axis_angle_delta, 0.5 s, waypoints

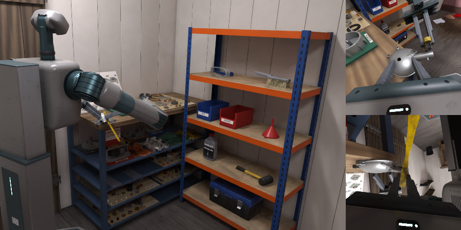R 519 86 925, -59 73 -34, -81 -53 26, 21. L 555 188 905, 47 -60 -65, -79 -62 0, 58. Base. Camera -823 -1152 1470, 84 47 -28, 50 -86 4

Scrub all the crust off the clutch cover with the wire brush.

right position: -0.4 -1.2 -2.5; rotation: 0.74 0.65 0.20 0.8; gripper: 0.0
left position: 0.0 0.0 -1.2; rotation: 0.44 0.85 0.28 1.5; gripper: 5.8
base: 0.0 0.0 0.0
